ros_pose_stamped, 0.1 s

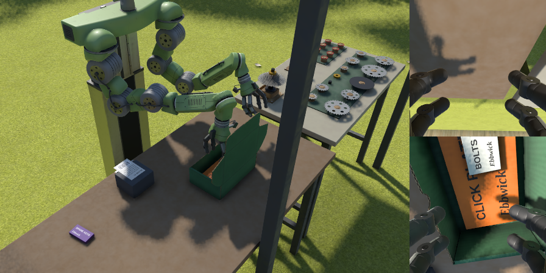R 577 -59 909, -1 -12 -99, 99 -17 1, 69, tips 18 -42 147, 18 42 147, -18 42 147, -18 -42 147. L 538 304 924, 56 0 -83, -1 100 0, 65, tips 18 40 146, 18 -40 147, -18 -40 146, -18 41 147. Base. Camera 1311 -1050 2002, -49 60 -63, 77 64 1
right_pose: {position: {x: 0.5771, y: -0.0591, z: 0.9090}, orientation: {x: 0.762, y: 0.645, z: -0.043, w: 0.040}}
right_gripper: {position: 0.0686}
right_thumb: {thumb_x: 0.0185, thumb_y: -0.0424, thumb_z: 0.1467}
right_index: {index_x: 0.0184, index_y: 0.0422, index_z: 0.1465}
right_middle: {middle_x: -0.0184, middle_y: 0.0421, middle_z: 0.1467}
right_ring: {ring_x: -0.0184, ring_y: -0.0421, ring_z: 0.1466}
left_pose: {position: {x: 0.5383, y: 0.3036, z: 0.9236}, orientation: {x: -0.004, y: 0.957, z: 0.001, w: 0.292}}
left_gripper: {position: 0.0648}
left_thumb: {thumb_x: 0.0181, thumb_y: 0.0404, thumb_z: 0.1463}
left_index: {index_x: 0.0184, index_y: -0.0405, index_z: 0.1465}
left_middle: {middle_x: -0.0184, middle_y: -0.0405, middle_z: 0.1465}
left_ring: {ring_x: -0.0184, ring_y: 0.0406, ring_z: 0.1466}
base: {forward: 0.0000, left: 0.0000, turn_left: 0.000}

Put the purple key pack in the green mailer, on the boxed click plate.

right_pose: {position: {x: 0.5615, y: -0.1272, z: 0.9053}, orientation: {x: 0.808, y: 0.587, z: -0.043, w: 0.032}}
right_gripper: {position: 0.0691}
right_thumb: {thumb_x: 0.0185, thumb_y: -0.0419, thumb_z: 0.1467}
right_index: {index_x: 0.0184, index_y: 0.0423, index_z: 0.1465}
right_middle: {middle_x: -0.0184, middle_y: 0.0422, middle_z: 0.1468}
right_ring: {ring_x: -0.0184, ring_y: -0.0422, ring_z: 0.1466}
left_pose: {position: {x: 0.5382, y: 0.3037, z: 0.9236}, orientation: {x: -0.004, y: 0.956, z: 0.002, w: 0.292}}
left_gripper: {position: 0.0650}
left_thumb: {thumb_x: 0.0181, thumb_y: 0.0406, thumb_z: 0.1463}
left_index: {index_x: 0.0184, index_y: -0.0408, index_z: 0.1466}
left_middle: {middle_x: -0.0184, middle_y: -0.0408, middle_z: 0.1465}
left_ring: {ring_x: -0.0184, ring_y: 0.0402, ring_z: 0.1467}
base: {forward: -0.0001, left: 0.0000, turn_left: 0.000}
